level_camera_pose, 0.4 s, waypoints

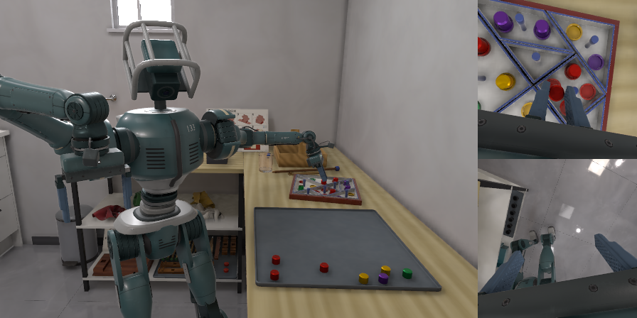R -290 291 662, 0 100 0, -82 0 -57, 110. L 408 505 1535, 40 91 -13, -29 -1 -96, 24. Base. Camera 583, 0 26 96, 100 -1 0
R427573416500600500418500443110 L602626634540591487471499404024 B500500500

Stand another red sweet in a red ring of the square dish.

R427573415 L602630635540591488471500404023
